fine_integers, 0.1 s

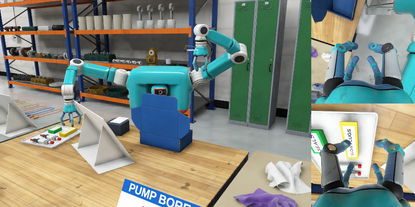R 385 -509 885, 0 0 -100, 83 56 0, 77, tips 0 -45 123, 45 0 123, 0 45 123, -45 0 123. L 302 288 1224, -1 0 -100, -70 -71 0, 36, tips 0 25 123, 25 0 123, 0 -24 123, -24 0 123. Base. Camera 1894 339 1454, -95 -19 -26, -19 98 -2
38496,-50860,88474,14644,27766,23,7667,0,-4528,12333,4463,0,12319,0,4480,12324,-4505,0,12318,30228,28797,122444,29044,-11952,-152,3603,0,2503,12280,2503,0,12293,0,-2440,12271,-2447,0,12325,0,0,0

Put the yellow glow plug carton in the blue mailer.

38554,-51807,88097,14735,27790,49,8087,0,-4928,12333,4913,0,12319,0,4880,12324,-4905,0,12318,30233,28797,122443,29043,-11954,-154,3608,0,2504,12278,2445,0,12287,0,-2416,12257,-2422,0,12319,-134,0,0
